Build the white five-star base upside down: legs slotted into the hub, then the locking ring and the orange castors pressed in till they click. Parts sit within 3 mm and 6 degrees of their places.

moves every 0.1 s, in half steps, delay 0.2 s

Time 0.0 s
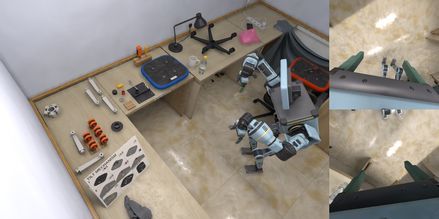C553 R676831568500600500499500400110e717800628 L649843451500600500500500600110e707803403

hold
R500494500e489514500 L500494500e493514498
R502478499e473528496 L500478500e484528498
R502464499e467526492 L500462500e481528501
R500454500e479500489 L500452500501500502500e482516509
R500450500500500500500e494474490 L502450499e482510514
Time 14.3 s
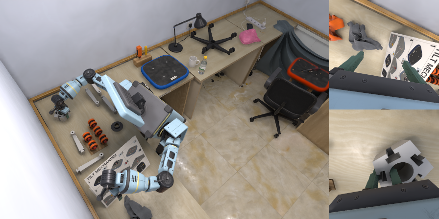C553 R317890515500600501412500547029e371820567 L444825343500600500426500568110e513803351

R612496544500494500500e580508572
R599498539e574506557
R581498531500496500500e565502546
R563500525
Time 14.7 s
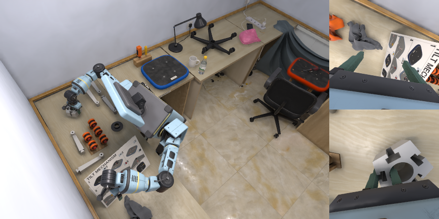C553 R340886524500600500410500544029e387820584 L444825343500600500426500568110e513803351

R543500517
R523498510
R510498505
hold
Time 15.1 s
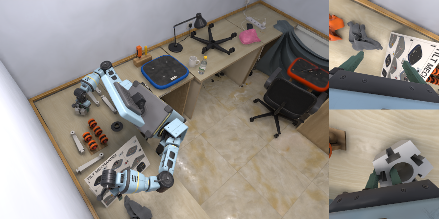C553 R355886529500600500409500543029e399820591 L445825343500600500426500568110e513803351

hold
hold
R500508500
R500520500500498500500
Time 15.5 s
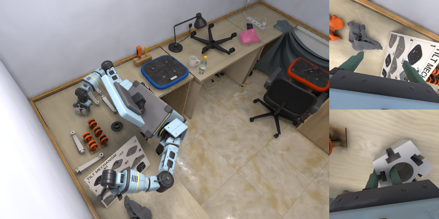C553 R356886530500600500409500542029e400820592 L444825343500600500426500568110e513803351

R499526498
R499524498501500502500
R499518498501500502500
R500510500
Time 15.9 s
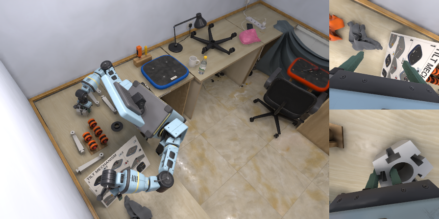C553 R356891530500600500409500542029e399819591 L444825343500600500426500568110e513803351

R500508500e497506497
R500508500e500508500
hold
R500504500
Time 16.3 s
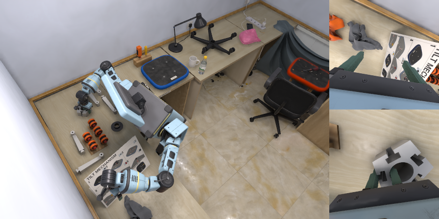C553 R356894530500600500409500542029e398820591 L444825343500600500426500568110e513803351

hold
hold
R500498500
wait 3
R500500500500500500517
hold
hold
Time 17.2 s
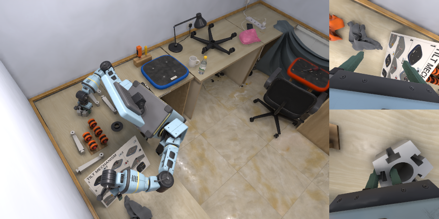C553 R356894530500600500409500542029e398820591 L444825343500600500426500568110e513803351

hold
hold
R500492500
R500480500
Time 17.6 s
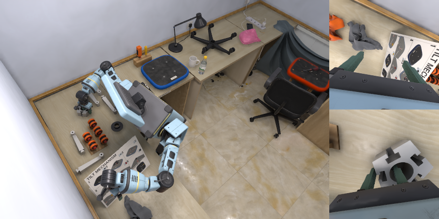C553 R356894530500600500409500542046e398820591 L444825343500600500426500568110e513803351

R501454497
R502428495500498500500
R502418478500492500500e492504495
R502422456500484500500e469506482
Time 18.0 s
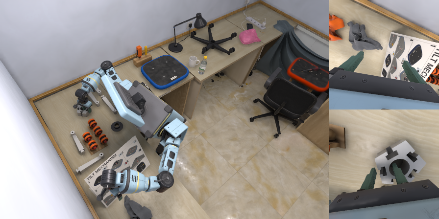C553 R356886529500600500409500541046e399820591 L444825343500600500426500568110e513803351

R503442424500474500500e437500460
R505464397502466499503
R506482382502460499500
R506494377499458498500
